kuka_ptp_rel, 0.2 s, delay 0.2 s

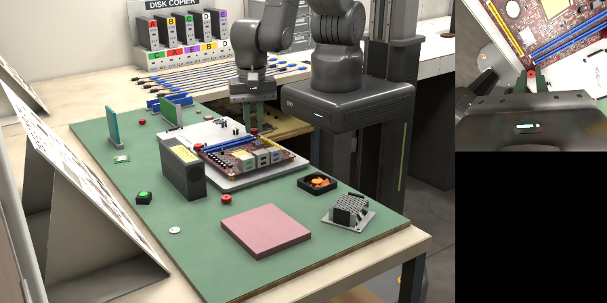R joints -24 38 117 0 25 -41, 391 76 61, 0 0 -100, 90 -43 0, 17. Torso joints 483. Base. Camera 966 997 483, -43 -80 -41, -87 50 -6

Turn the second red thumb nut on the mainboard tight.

PTP_REL {A1 -0.03, A2 0.01, A3 0.02, A4 -0.14, A5 -0.02, A6 24.37}
GRIP(0.0)
